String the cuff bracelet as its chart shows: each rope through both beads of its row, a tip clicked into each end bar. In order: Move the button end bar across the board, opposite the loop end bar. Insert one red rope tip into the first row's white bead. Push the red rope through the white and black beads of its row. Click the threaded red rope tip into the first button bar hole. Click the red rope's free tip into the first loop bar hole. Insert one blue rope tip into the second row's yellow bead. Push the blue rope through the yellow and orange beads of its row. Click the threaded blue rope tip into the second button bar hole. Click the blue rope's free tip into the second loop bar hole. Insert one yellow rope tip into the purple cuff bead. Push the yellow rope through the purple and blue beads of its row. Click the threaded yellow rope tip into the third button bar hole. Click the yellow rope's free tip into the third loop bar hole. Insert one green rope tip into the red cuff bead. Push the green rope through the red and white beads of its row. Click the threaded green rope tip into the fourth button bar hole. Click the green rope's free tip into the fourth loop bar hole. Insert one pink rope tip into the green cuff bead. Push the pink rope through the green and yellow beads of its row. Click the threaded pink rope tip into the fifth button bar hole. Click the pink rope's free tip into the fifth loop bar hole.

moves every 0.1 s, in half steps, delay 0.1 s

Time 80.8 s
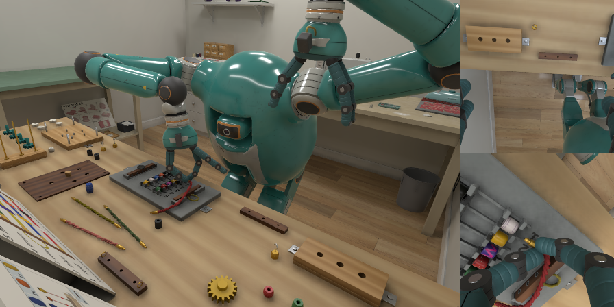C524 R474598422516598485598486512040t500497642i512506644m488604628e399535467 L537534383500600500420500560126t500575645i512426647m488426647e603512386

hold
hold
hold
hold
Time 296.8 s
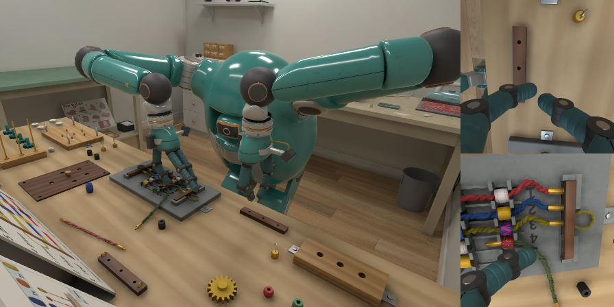C524 R464594412511599492579486440085t500491644i512582643m488603628e401531466 L515584386504600505439506421048t500509645i512491646m488397628e586510377

R503504486
R506508475499500499500
R506512480
R502516493
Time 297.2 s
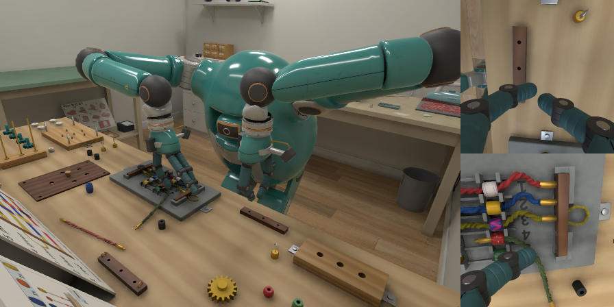C524 R465596409512599492579486440085t500490644i512582643m488603628e403532463 L515584386504600505439506421048t500509645i512491646m488397628e586510377

R500518500
R499518501
R498512507
R498504516
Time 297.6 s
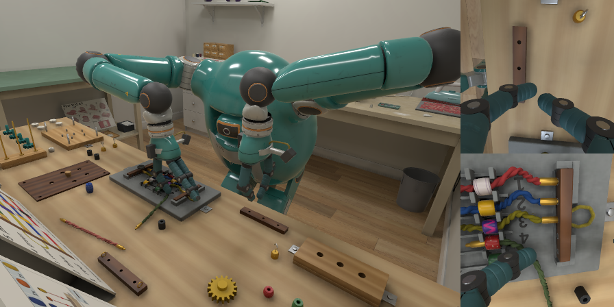C524 R465599409512599491579486440085t500491643i512582643m488603628e402534464 L515584386504600505439506421048t500509645i512491646m488397628e586510377

R498502521
R499498520
R500486511
R496474504t500501498
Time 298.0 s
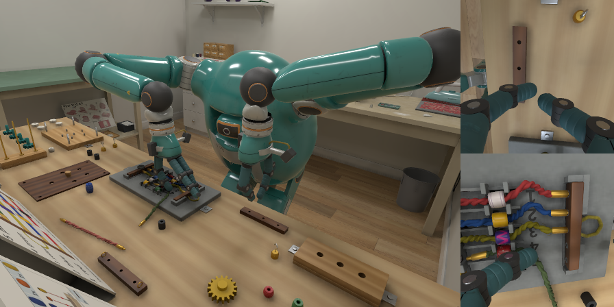C524 R465598413511599491579486440085t500491643i512582643m488603628e401533466 L515584386504600505439506421048t500509645i512491646m488397628e586510377

R474476516t500500499
R452484531t500499500e467484550
R460492524
hold
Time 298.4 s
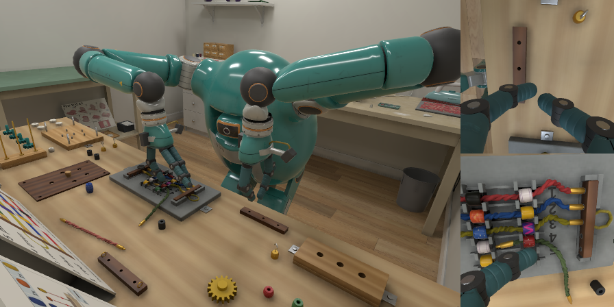C524 R458594417512599491579485440085t500491643i512582643m488603628e396530473 L515584386504600505439506421048t500509645i512491646m488397628e586509377

Rt500499501
R501500499
R499500501
R484504507
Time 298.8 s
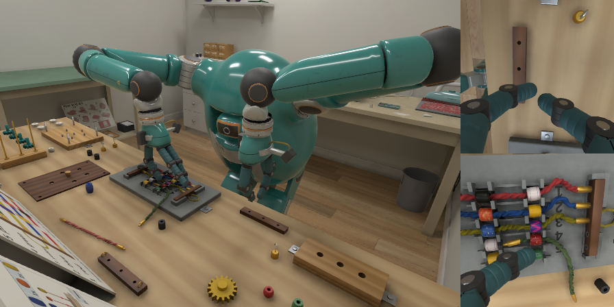C524 R458594417512599491579486440086t500490644i512582643m488603628e396531473 L515584386504600505439506421048t500509645i512491646m488397628e586509377

R471508508501500501500
R479512506t500501500
R493516501
R500520500
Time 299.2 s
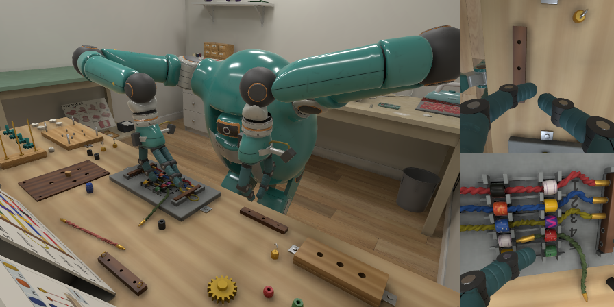C524 R454597419511599492579486440085t500490644i512582643m488603628e394532476 L515584386504600505439506421048t500509645i512491646m488397628e586509377

R500520500
R503512503
R504504504t500500499
Rt500501497
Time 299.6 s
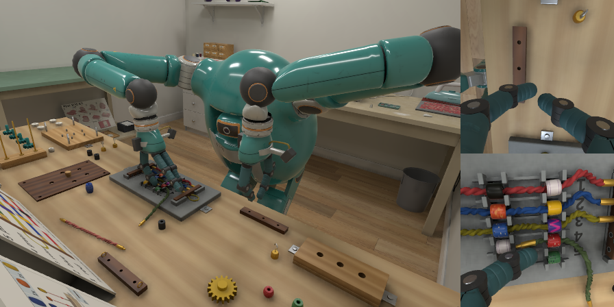C524 R454599419511599492579486440084t500492643i512582643m488603628e394533476 L515584386504600505439506421048t500509645i512491646m488397628e586509377

R501500501t500501496
R504492499t500502496
R509484497t500499501
R514486500t500498504
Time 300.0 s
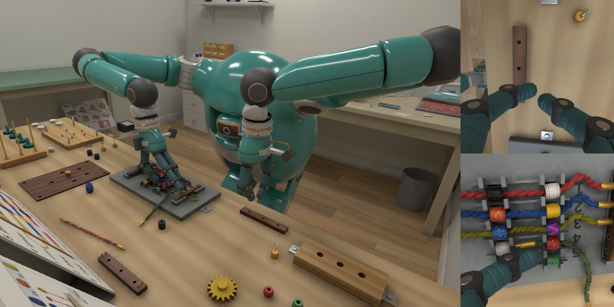C524 R455598419511599492579486440082t500493639i512582643m488603628e395533475 L515584386504600505439506421048t500509645i512491646m488397628e586509377

R517496503t500497505
R511508503t500498503
R503514500
R496512504
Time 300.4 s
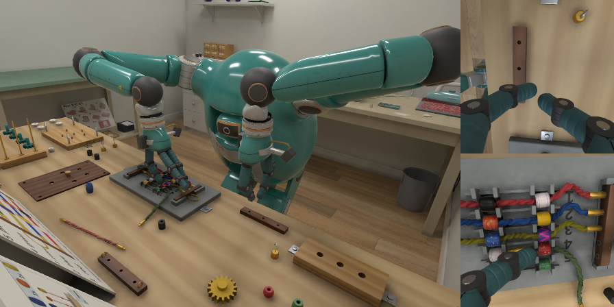C524 R457599419511599492579486440085t500490644i512582643m488603628e395533474 L515584386504600505439506421048t500509645i512491646m488397628e586509377

R490506507t500501499
R488504508t500502496
R490500507
R496490504t500501496
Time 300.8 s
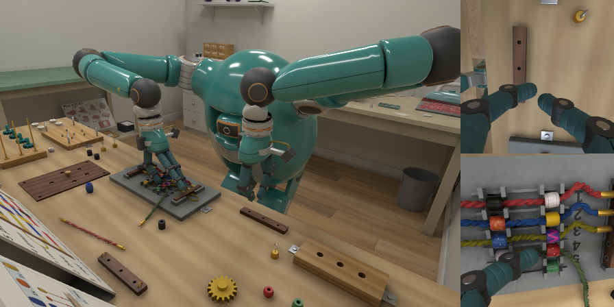C524 R455599421511599492579486440082t500493640i512582643m488603628e394534476 L515584386504600505439506421048t500509645i512491646m488397628e586509377

R501480499t500499501
R509486492t500497504
R514500489
R510512493t500498503
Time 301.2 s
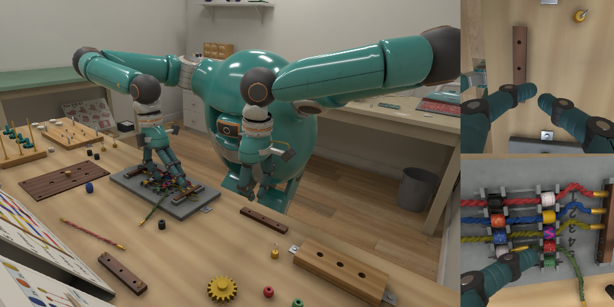C524 R457597420511599492579486440085t500491643i512582643m488603628e395533474 L515584386504600505439506421048t500509645i512491646m488397628e586509377

R503518497t500499502
R494514503t500499501e499502501
R490506507e495496510 Le500506500
R488504508t500500499
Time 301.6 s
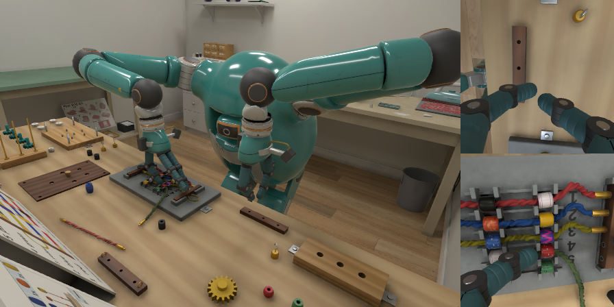C524 R457599420511599492579487440083t500493642i512582643m488603628e395533475 L515584386504600505439506421048t500509645i512491646m488397628e586511377

R490500507t500500497
R494492505
R501478499t500499497
R510484493t500499501
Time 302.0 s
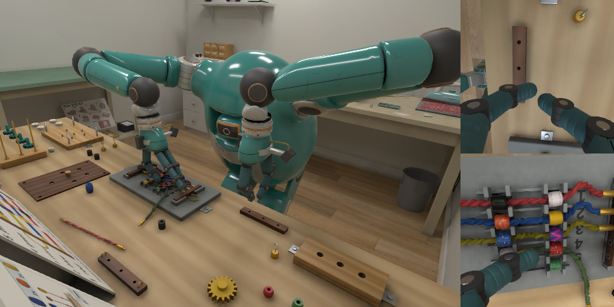C524 R455597421511599492579486440083t500493639i512582643m488603628e394532476 L515584386504600505439506421048t500509645i512491646m488397628e586510377

R514500489t500498504
R512514492t500498505
R503518497t500498503
R496514504
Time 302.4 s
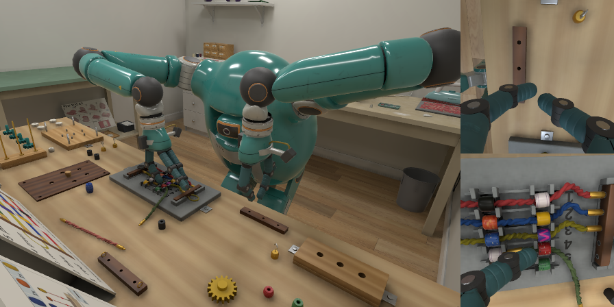C524 R458599419511599492579487440085t500491643i512582643m488603628e395533474 L515584386504600505439506421048t500509645i512491646m488397628e586510377

R490506507t500500499
R488504508
R488500508t500498501
R496486504t500498500
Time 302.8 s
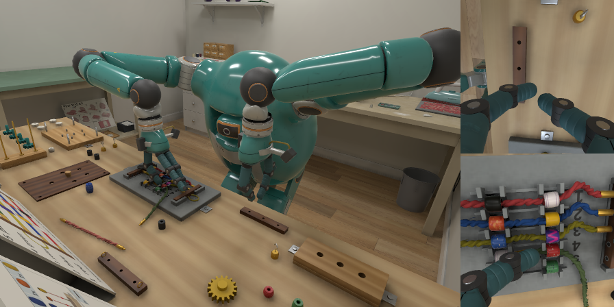C524 R455599421511599492579486440082t500493641i512582643m488603628e394534476 L515584386504600505439506421048t500509645i512491646m488397628e586510377

R501472499t500498499
R503472489t500499500
R502482484t500499502
R502492490
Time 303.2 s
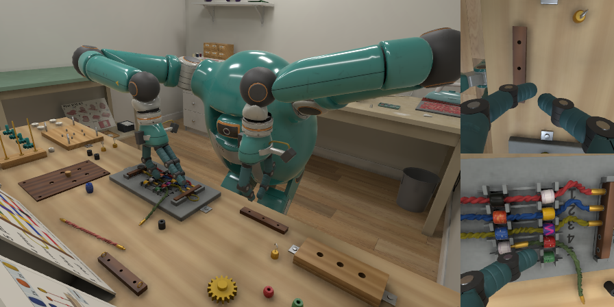C524 R456594419511599492579486440084t500491642i512582643m488603628e395531475 L515584386504600505439506421048t500509645i512491646m488397628e586510377

Rt500499502
Rt500499501
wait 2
R507510502
R511522503
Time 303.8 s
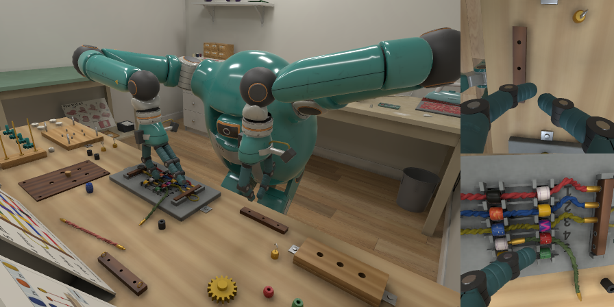C524 R456594419511599492579486440086t500490644i512582643m488603628e395532474 L515584386504600505439506421048t500509645i512491646m488397628e586510377

R508526503e499506499
R501522504499500499500
R496514504
R490508507
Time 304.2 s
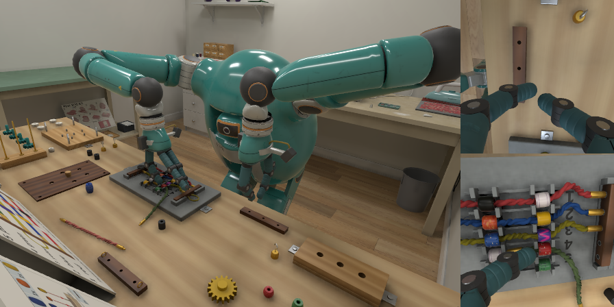C524 R457599420512599491579486440085t500491643i512582643m488603628e395533475 L515584386504600505439507421048t500509645i512491646m488397628e586509377

R488504508
R488500508t500499500
R494490505t500500498
R501480499t500500497
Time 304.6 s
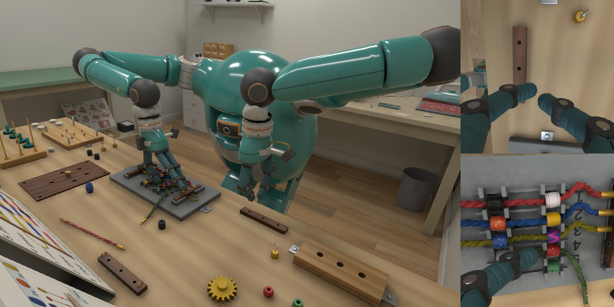C524 R455599421512599491579485440083t500492643i512582643m488603628e394533477 L515584386504600505439506421048t500509645i512491646m488397628e586509377

R509484492t500500499
R514498489t500499502
R512512492t500498503
R503518497
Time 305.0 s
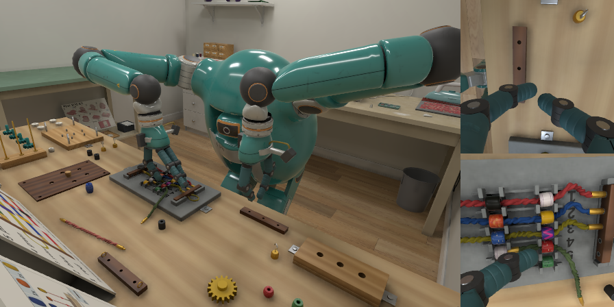C524 R457597419512599491579486440084t500492642i512582643m488603628e395533474 L515584386504600505439506421048t500509645i512491646m488397628e586509377

R496514504t500499502
R490506507t500499501
R488504508t500499501
R488500508
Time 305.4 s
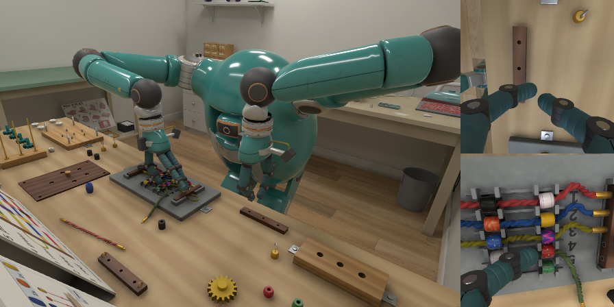C524 R456599420512599491579485440083t500493643i512582643m488603628e394534476 L515584386504600505439506421048t500509645i512491646m488397628e586509377

R494486505
R500472500
R505472490
R505482485t500499500
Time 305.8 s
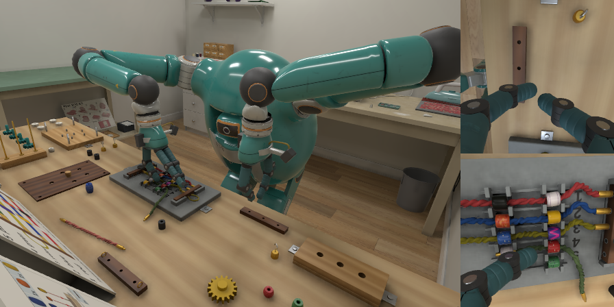C524 R455596421512599491579485440084t500491644i512582643m488603628e394532476 L515584386504600505439506421048t500509645i512491646m488397628e586509377

R502492487
R499498496
hold
hold
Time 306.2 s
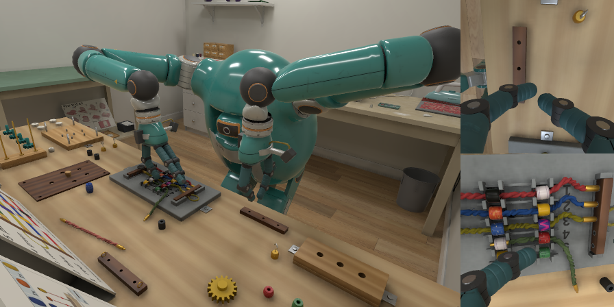C524 R456594419512599491579486440085t500490644i512582643m488603628e395531475 L515584386504600505439506421048t500509645i512491646m488397628e586509377

R506512503
R511524506501500501500
R508526506e503508492
R503520503e502504496
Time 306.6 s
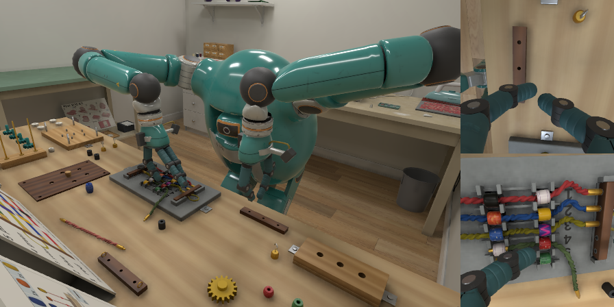C524 R457597420511599492579486440085t500490644i512582643m488603628e395533474 L515584386504600505439506421048t500509645i512491646m488397628e586510377

R496512504e496500507
R491502505e495498510 Le500496500
R490504507
R491502508
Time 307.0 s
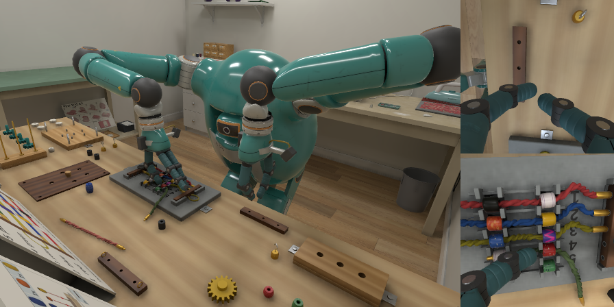C524 R456599420511599492579486440084t500492643i512582643m488603628e394533476 L515584386504600505439507421048t500509645i512491646m488397628e586510377

R496488504
R500480500
R507486493
R513500488
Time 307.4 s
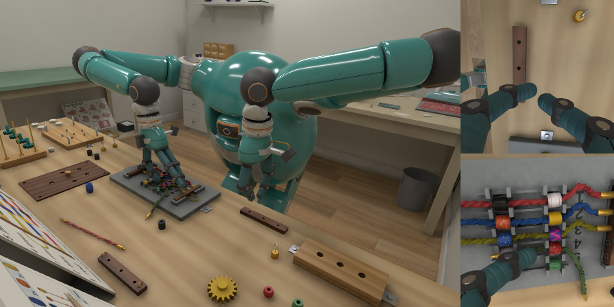C524 R455597421511599492579486440085t500491643i512582643m488603628e394532476 L515584386504600505439506421048t500509645i512491646m488397628e586510377

R512512492
R503516497
R496512504
R493506507
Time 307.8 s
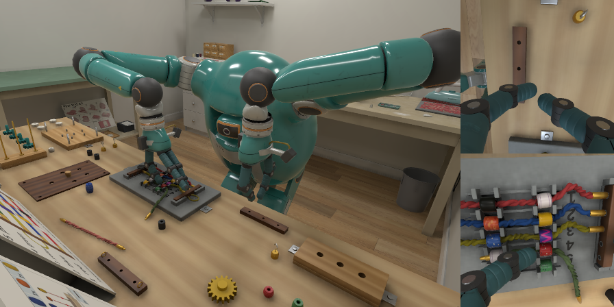C524 R457599420511599492579486440085t500491643i512582643m488603628e395533474 L515584386504600505439506421048t500509645i512491646m488397628e586510377

R488502508
R490500507
R496490504
R501480499t500499500
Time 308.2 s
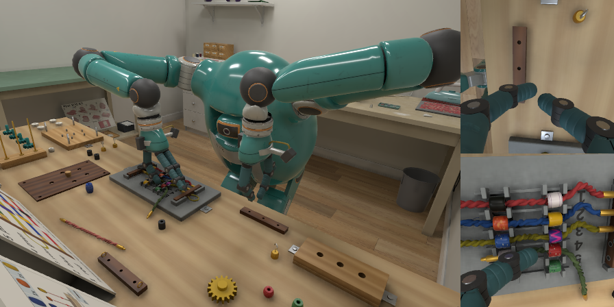C524 R455599421511599492579486440084t500492643i512582643m488603628e394533476 L515584386504600505439506421048t500509645i512491646m488397628e586510377

R509486492t500500499
R514502489t500499500
R510512493t500499501
R501516499
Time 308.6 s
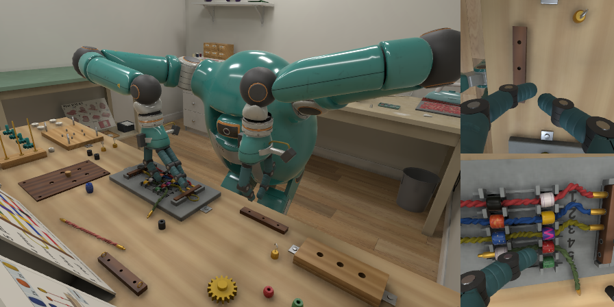C524 R457597420511599492579486440085t500491643i512582643m488603628e395533474 L515584386504600505439506421048t500509645i512491646m488397628e586510377

R496512504
R493504507
R490502507
R490500507
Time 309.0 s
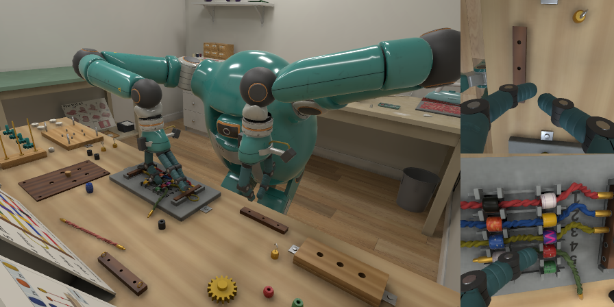C524 R456599421511599492579486440084t500491643i512582643m488603628e394534476 L515584386504600505439506421048t500509645i512491646m488397628e586510377

R496490504
R500482500t500499500
R509486492t500500499e507488490
R514500489t500500499e509492486
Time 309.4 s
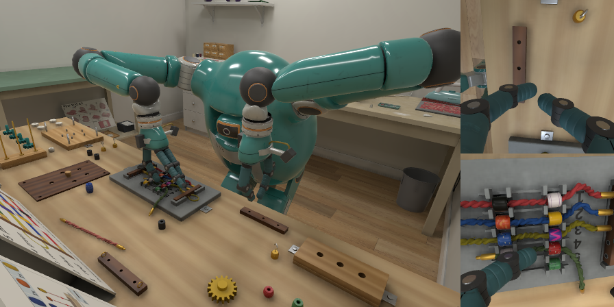C524 R455597421511599492579486440085t500491643i512582643m488603628e394532476 L515584386504600505439506421048t500509645i512491646m488397628e586510377

R510512493t500500501
R503516497
R496514504t500499501
R491504505
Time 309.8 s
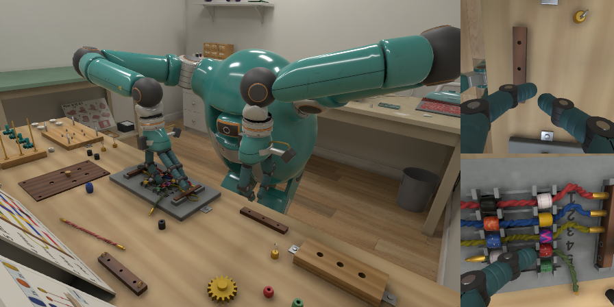C524 R457599420511599492579486440084t500491643i512582643m488603628e395533474 L515584386504600505439507421048t500509645i512491646m488397628e586509377

R488502508
R488500508t500499501
R496486504
R497474500t500499500
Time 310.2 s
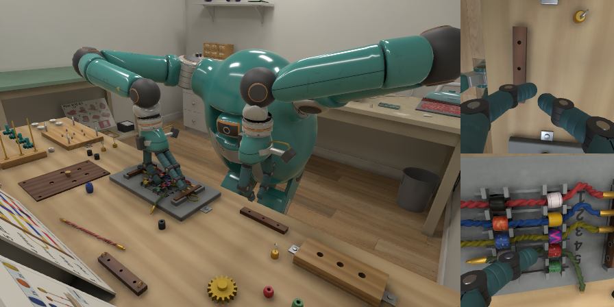C524 R455599421511599492579486440084t500492643i512582643m488603628e394532477 L515584386504600505439506421048t500509645i512491646m488397628e586509377

R484468504
R470472512t500499500
R476484509
hold
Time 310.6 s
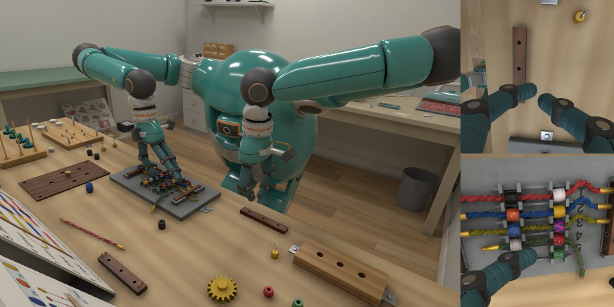C524 R451593423511599492579486440085t500491643i512582643m488603628e392530481 L515584386504600505439506421048t500509645i512491646m488397628e586509377

hold
R500500500
R504502499
R524510488
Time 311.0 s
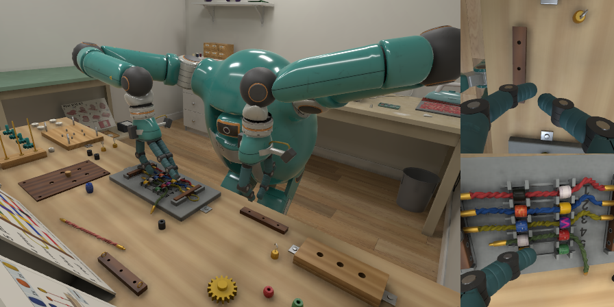C524 R451593423511599492579486440085t500490643i512582643m488603628e392530481 L515584386504600505439506421048t500509645i512491646m488397628e586509377

R545518477
R536520483
R513518493
R500518500
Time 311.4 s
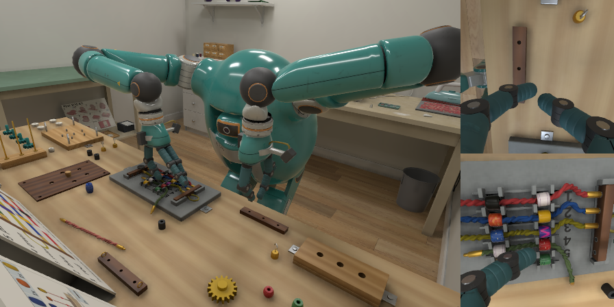C524 R458596419511599492579487440085t500490643i512582643m488603628e395532474 L515584386504600505439506421048t500509645i512491646m488397628e586509377

R497518503
R496512504
R491506505e493494513
R488502508 Le501506501
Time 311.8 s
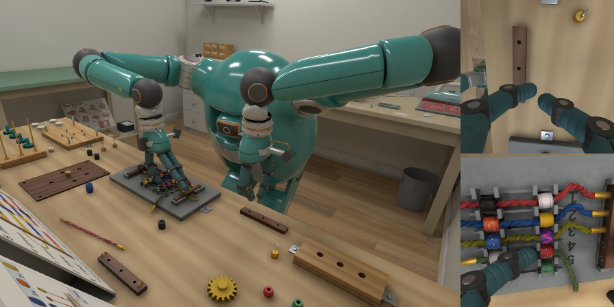C524 R457599420511599492579486440084t500491643i512582643m488603628e395533475 L515584386504600505439506421048t500509645i512491646m488397628e586509377

R491498508
R496486504
R497472500t500498501e501480504
R483470505e492476518
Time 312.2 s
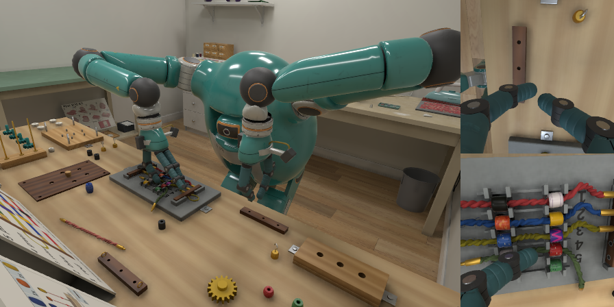C524 R455597421511599492579486440085t500491643i512582643m488603628e394532477 L515584386504600505439506421048t500509645i512491646m488397628e586510377

R470474512
R477484511
R491492503t500499501
hold
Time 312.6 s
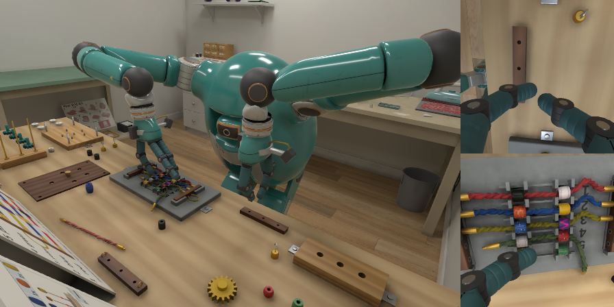C524 R451593423511599492579486440085t500491643i512582643m488603628e392529481 L515584386504600505439506421048t500509645i512491646m488397628e586510377

hold
hold
hold
hold
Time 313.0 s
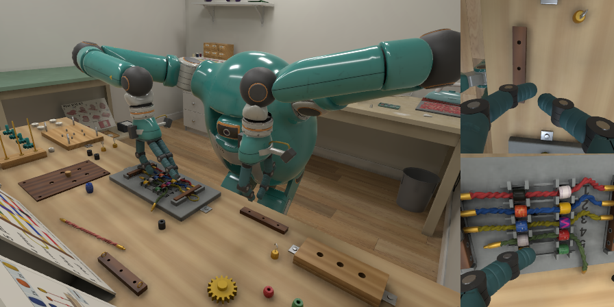C524 R451593423511599492579486440086t500490644i512582643m488603628e392529481 L515584386504600505439506421048t500509645i512491646m488397628e586510377

hold
hold
R524510488499500499500
R546520476
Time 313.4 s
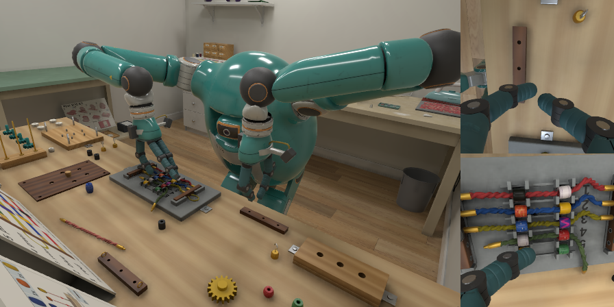C524 R451593422511599492579486440086t500490644i512582643m488603628e393530479 L515584386504600505439506421048t500509645i512491646m488397628e586510377

R536522483
R513518493
R500518500
R499518501
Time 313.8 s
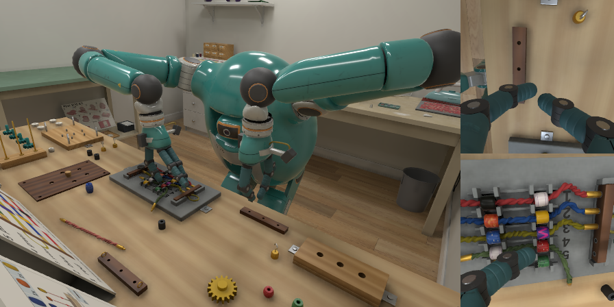C524 R457597419511599492579486440086t500490644i512582643m488603628e395533474 L515584386504600505439506421048t500509645i512491646m488397628e586510377

R496512504
R493504507
R488504508
R488500508t500499500
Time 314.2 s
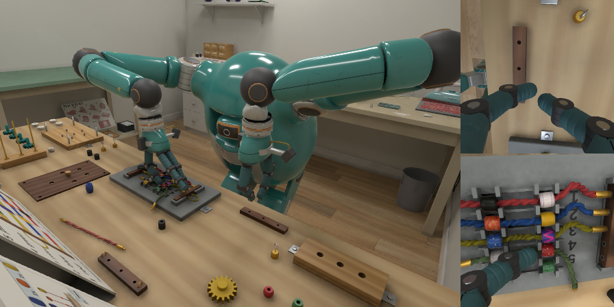C524 R456599420512599491579485440084t500492643i512582643m488603628e394533476 L515584386504600505439506421048t500509645i512491646m488397628e586510377

R494486505
R499474501
R484470504
R469472510e488480531
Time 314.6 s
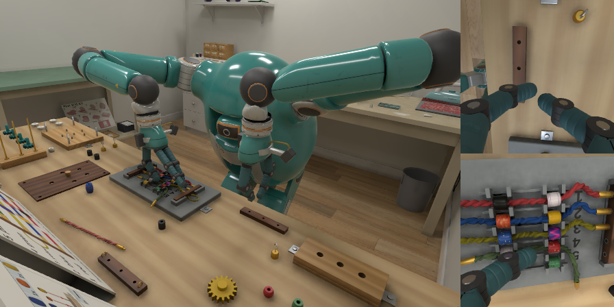C524 R455596421512599491579485441085t500491643i512582643m488603628e393531478 L515584386504600505439506421048t500509645i512491646m488397628e586510377

R476482509
R491494503
hold
hold
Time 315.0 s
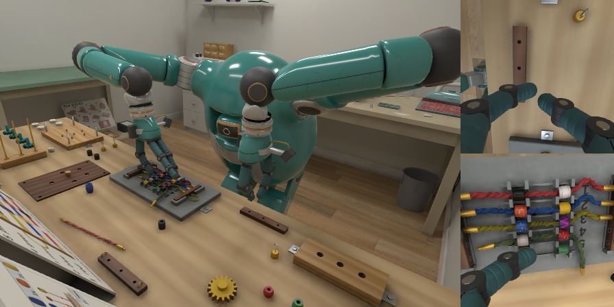C524 R451593423512599491579485440085t500491643i512582643m488603628e392529481 L515584386504600505439506421048t500509645i512491646m488397628e586510377

R500500500t500503501i500494503
Ri500491503
Rt500502500i500480507
Ri500476507
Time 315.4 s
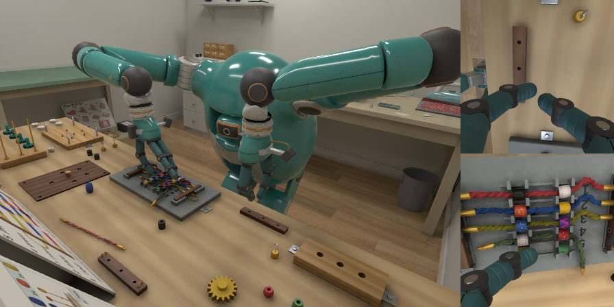C524 R451593423512599491579485440079t500493644i512575646m488603628e392529481 L515584386504600505439506421048t500509645i512491646m488397628e586510377

Ri500476506
Ri500476503
Ri500476501
Rt500499501i500476500
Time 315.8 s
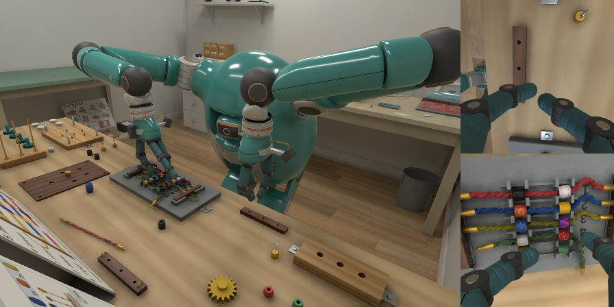C524 R451593423512599491579485440065t500493644i512546652m488603628e392529481 L515584386504600505439506421048t500509645i512491646m488397628e586510377

Ri500476498
Rt500498502i500477496
Rt500499501i500480495
hold
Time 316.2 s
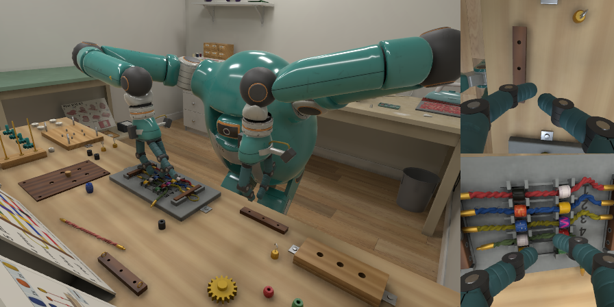C524 R451593423512599491579485440052t500491645i512517650m488603628e392529481 L515584386504600505439506421048t500509645i512491646m488397628e586510377

R499500501500506500500
R494500508501538501500
R490500515503572500500i500499499
R488500519503586500500e498486513
